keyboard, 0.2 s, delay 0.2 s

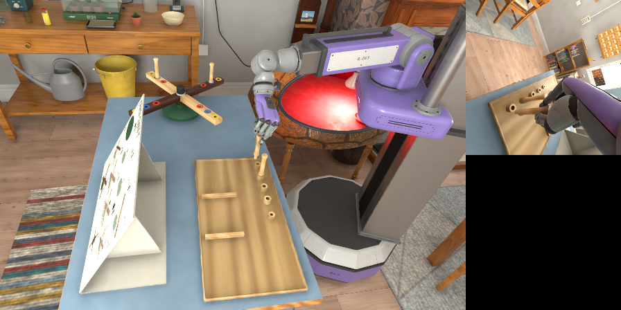R 132 605 759, -33 92 -20, 51 0 -86, 0, tips 16 38 122, 16 62 122, 7 32 77, -8 28 68, -16 30 59. Camera 730, 5 67 74, 100 -8 0

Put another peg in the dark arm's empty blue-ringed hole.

> a41 r12 w20 e7 middle 0 1 -1 little 0 1 -1
